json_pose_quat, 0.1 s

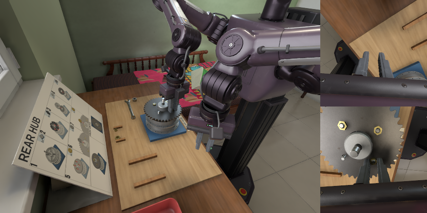R 392 -18 130, 0 0 -100, -98 -20 0, 14. L 399 217 168, 0 0 -100, 80 -60 0, 19. Base. Camera 633 459 552, -28 -74 -61, -94 34 2
{"right": {"position": [0.392, -0.018, 0.130], "rotation": [0.000, 0.774, -0.634, 0.001], "gripper": 0.014}, "left": {"position": [0.399, 0.217, 0.168], "rotation": [0.000, 0.895, 0.446, -0.001], "gripper": 0.019}, "base": [0.000, 0.000, 0.000]}

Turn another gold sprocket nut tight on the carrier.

{"right": {"position": [0.394, -0.018, 0.129], "rotation": [0.001, 0.628, -0.778, 0.000], "gripper": 0.029}}
